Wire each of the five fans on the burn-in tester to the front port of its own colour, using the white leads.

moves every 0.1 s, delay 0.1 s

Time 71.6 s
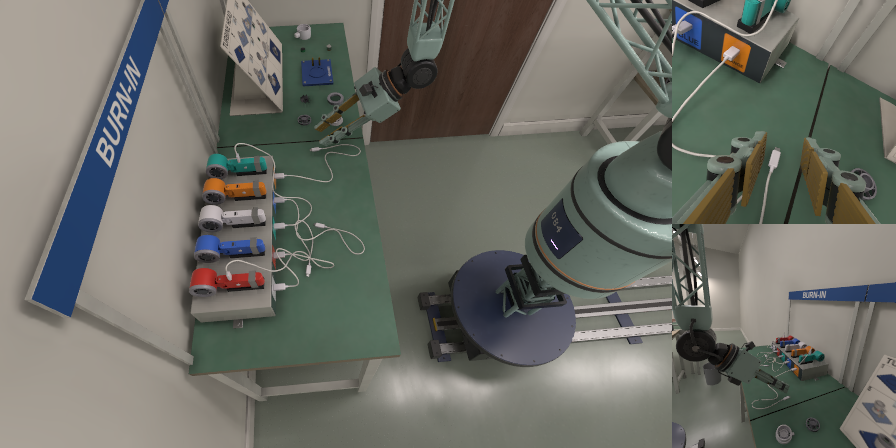C558 R489702464423563494474478594042e563530461

R501504501
hold
hold
R496504499500500500483
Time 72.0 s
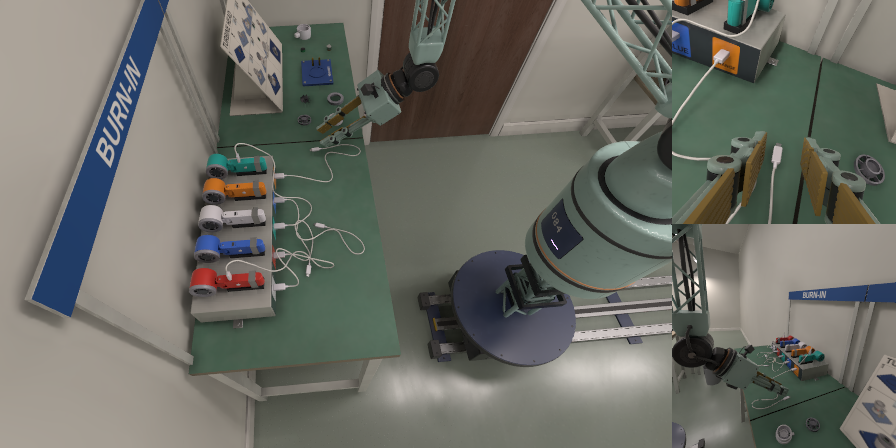C558 R489704465422562494479483596042e563533464

R493509498499501500500
R489515498
R488517498498501499500
R490517499498502499500
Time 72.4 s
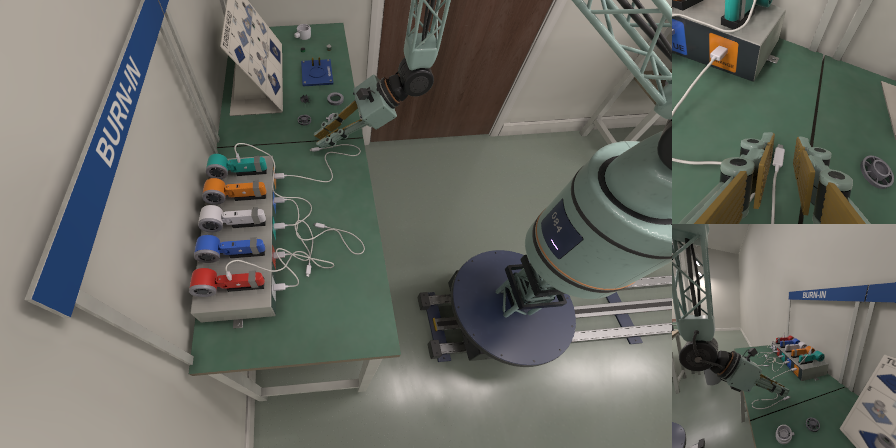C558 R486708464422562493479485597025e560537463

R495514499498503500500
R499510499498502500500
R499507500
hold
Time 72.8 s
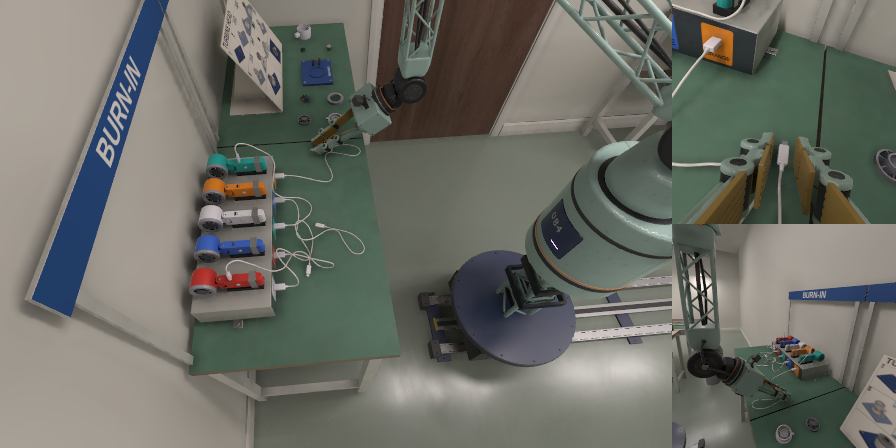C558 R484714464422563493482488598025e556543464

R500501500500501500500
R500501500500501500475
hold
hold
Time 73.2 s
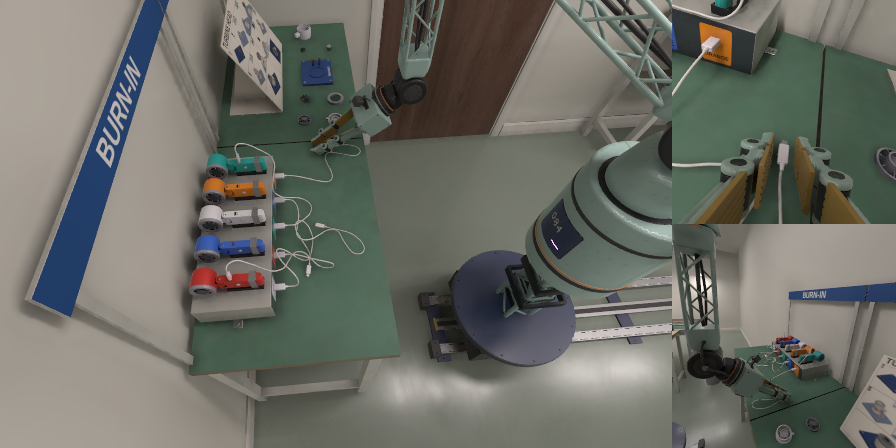C558 R484714464422562494483489598023e556543464

hold
hold
hold
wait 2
R500494500502498500500
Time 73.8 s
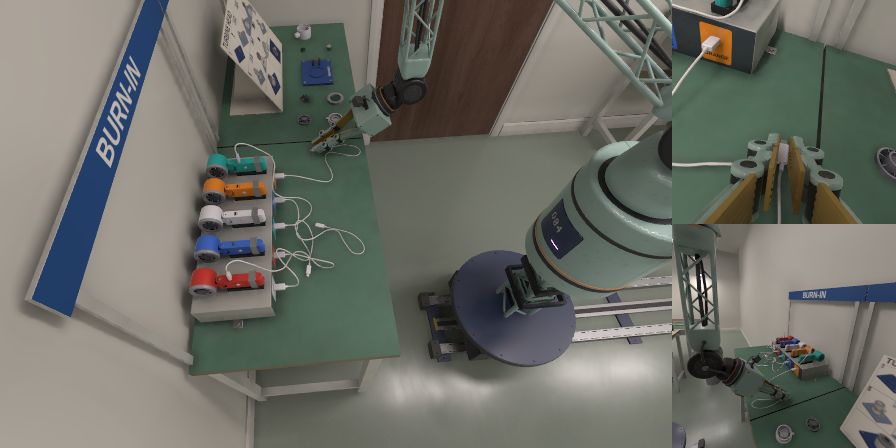C558 R483714464422563494483489598011e556543464

R499486499505495500500
R498472495513489500500
R496460491522481500500
R494450485530474500500
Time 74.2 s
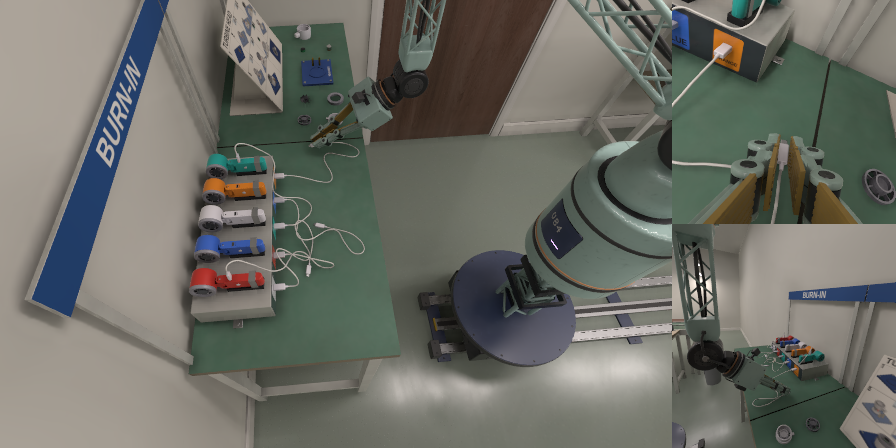C558 R483706462422563493472475592011e558537461

R491448481534469500500
R487456474536467500500
R484466467535467500500
R480476460534467501500
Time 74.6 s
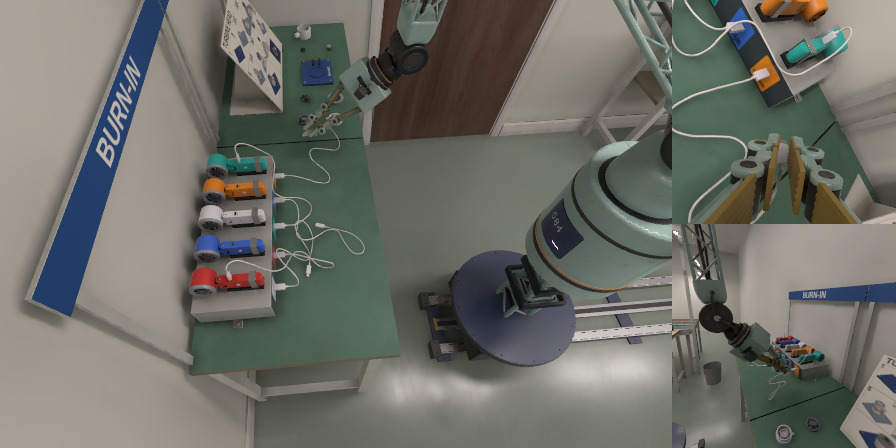C558 R479686453426567492438438547011e564516447

R478483455533467501500
R477487453532467502500
R477488452531467502500
R478487452531467502500
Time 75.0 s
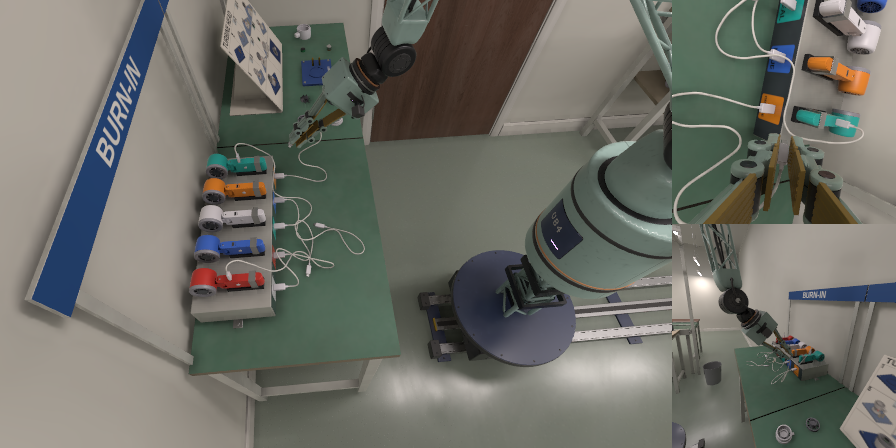C558 R469679434430571490432430480011e562507428

R477487451532465502500
R473489454532464502500
R465494461532463502500
R457499468532461502500
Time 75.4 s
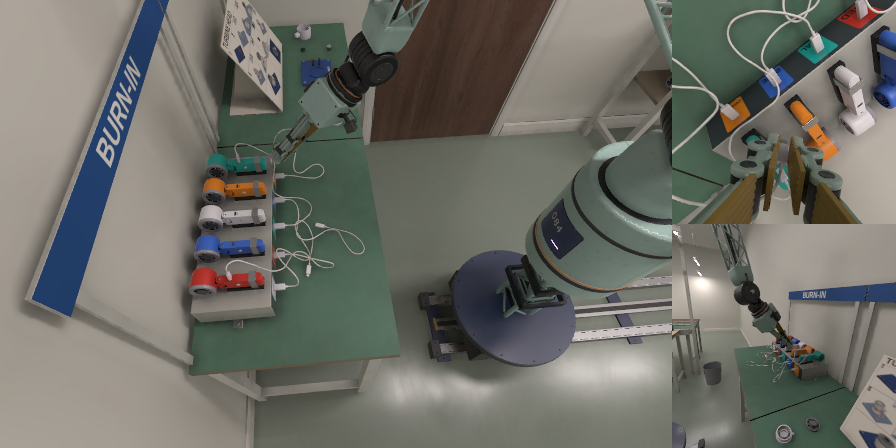C558 R458674414434574490460453421011e560503411

R452504476531462503500
R454507483527467503500
R465510489519476503500
R480509494511485503500
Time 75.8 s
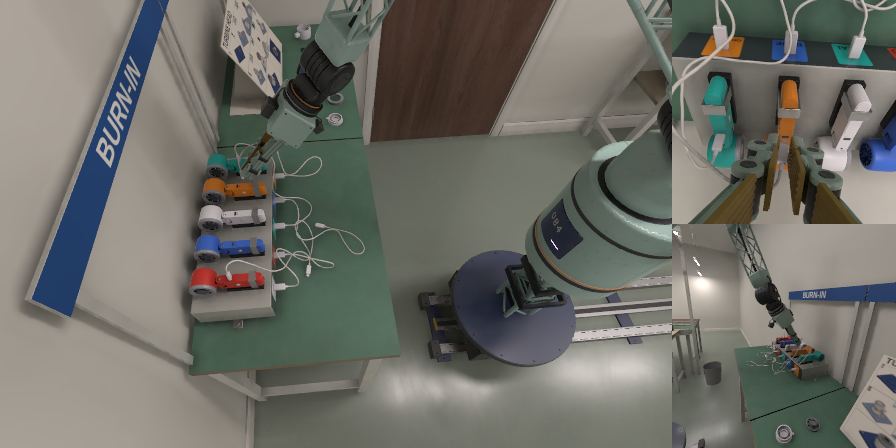C558 R439676404439578488510493401011e552508401

R492507498
R498506500
R500503501500500501500
hold
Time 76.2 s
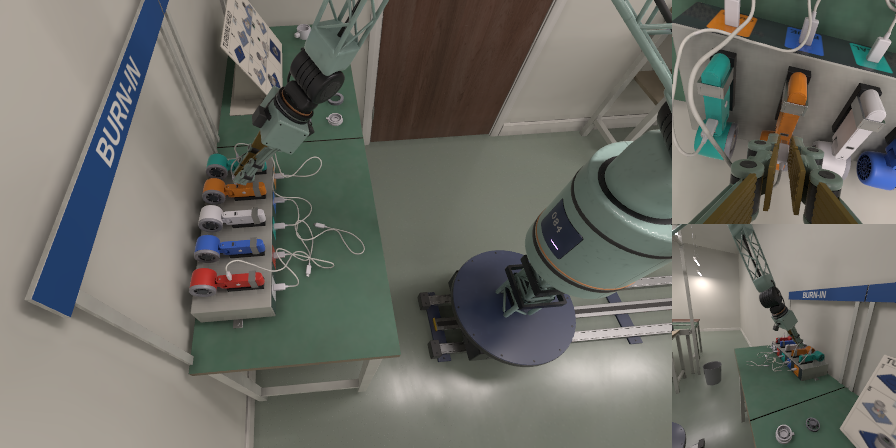C558 R435679403438578488519499402011e548513401

hold
hold
R500501500501502499500
R501503500502503499500
